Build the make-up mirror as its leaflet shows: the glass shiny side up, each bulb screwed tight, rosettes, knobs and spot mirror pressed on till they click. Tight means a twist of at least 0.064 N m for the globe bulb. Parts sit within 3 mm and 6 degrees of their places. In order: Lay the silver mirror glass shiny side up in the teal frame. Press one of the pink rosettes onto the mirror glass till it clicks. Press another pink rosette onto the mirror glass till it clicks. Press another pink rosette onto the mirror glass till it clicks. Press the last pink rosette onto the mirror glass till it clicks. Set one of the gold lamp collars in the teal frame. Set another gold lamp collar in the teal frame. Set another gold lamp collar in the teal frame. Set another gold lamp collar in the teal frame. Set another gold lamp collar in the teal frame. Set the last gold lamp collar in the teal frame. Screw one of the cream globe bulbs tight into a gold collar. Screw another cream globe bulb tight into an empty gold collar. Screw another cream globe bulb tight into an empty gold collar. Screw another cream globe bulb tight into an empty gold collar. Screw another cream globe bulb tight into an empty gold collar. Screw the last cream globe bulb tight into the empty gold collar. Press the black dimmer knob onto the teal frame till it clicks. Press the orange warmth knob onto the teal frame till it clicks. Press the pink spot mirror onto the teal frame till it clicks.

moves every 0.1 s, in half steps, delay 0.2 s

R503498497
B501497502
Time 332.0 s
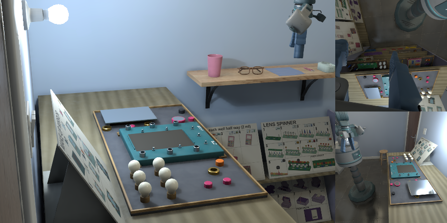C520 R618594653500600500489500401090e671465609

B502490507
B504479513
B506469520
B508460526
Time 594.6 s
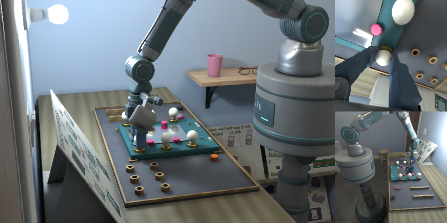C520 R479653586501600500527500404032e534514609

R489498507502604501500
R491498508502604501500
R493498512502604501500
R494498513502604501500
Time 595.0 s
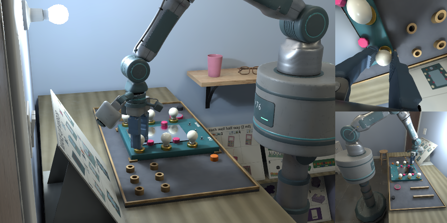C520 R476653586501600500450500413032e533516610

R496498515502604501500
R500498516501604498500
R503498515501604498500
R506498515501602498500
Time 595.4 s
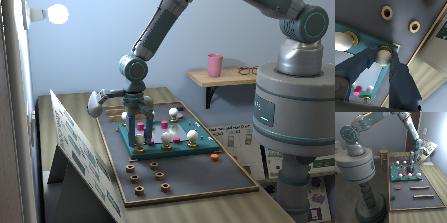C520 R474654589501600499403500474032e532517612

R505498512501586498500
R508498509501566498513
R506498505501538498500
hold
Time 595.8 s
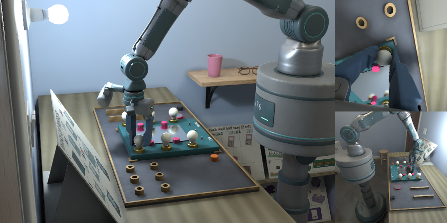C520 R474654592500600499410500543032e532516613

hold
R503498500
R498498499500488500500
R493498499500472500500
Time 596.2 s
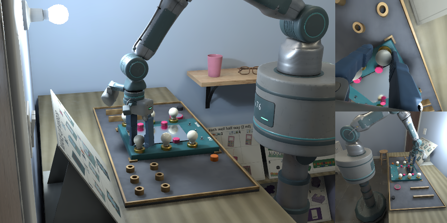C520 R475654592501600500415501553045e532516614

R492498494500440500500
R496498486500410500500
R500498482499396502500
R504496480499394502500
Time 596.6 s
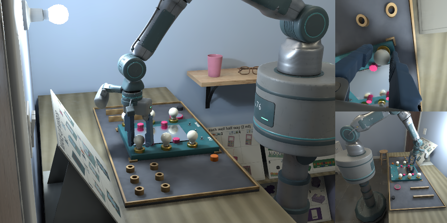C520 R473654591501600500402501522045e531517613

R508496481499394502500
R511496483500394500500
R516498487500394500500
R517498488497394500500
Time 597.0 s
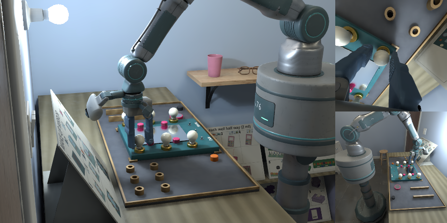C520 R474654587501600500417501445045e532518611

R519496492497396500500
R521496497500396500500
R524498502500394500500
R523498503500394500500
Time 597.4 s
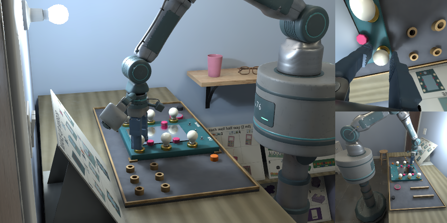C520 R477654584500600500482500402045e534516609

R521496509500394500500
R518496512498394499500
R514498517498396499500
R513498519500396500500
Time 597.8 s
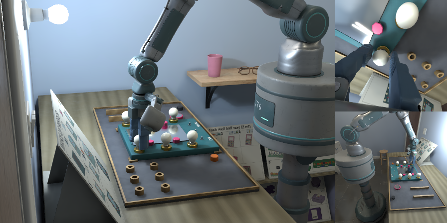C520 R482654585500600500559500419045e535514609

R508498519500404500500
R503498518500418500484
R498498512500450500500
R493496505
